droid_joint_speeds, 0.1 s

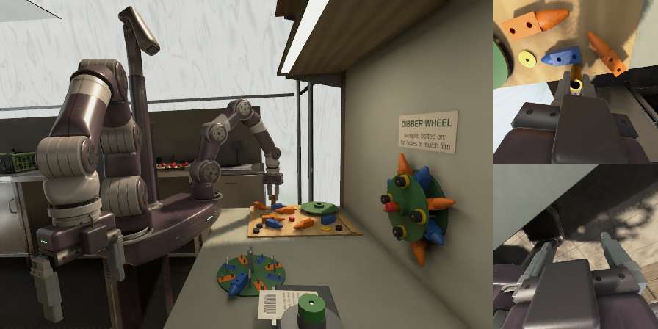R joints 52 -14 34 113 0 47 -52, 229 -401 148, 1 -1 -100, 0 -100 1, 94. L joints 59 17 24 105 0 34 -147, 244 496 56, 0 0 -100, -100 -4 0, 23. Torso joints 615. Base. Camera 637 -619 403, -43 89 -15, 90 43 -4

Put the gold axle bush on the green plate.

[0.00, 0.00, 0.00, 0.00, 0.00, 0.00, 0.00, 0.00, -0.08, -0.26, -0.11, 0.12, 0.00, 0.25, 0.08, 1.00, 0.000, 0.000, 0.000, 0.00]
